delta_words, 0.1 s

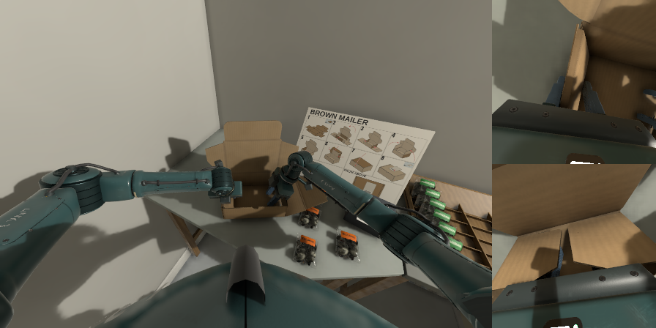R 95 543 388, -37 93 -1, 3 0 -100, 44. L -70 533 390, -1 91 42, 100 -1 5, 35. Base. Head 0 43. Camera 561, 0 68 73, 100 0 0

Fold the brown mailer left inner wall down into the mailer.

R down 7 tipaway 0 open 1 L left 5 down 1 away 1 tipaway 0 close 35
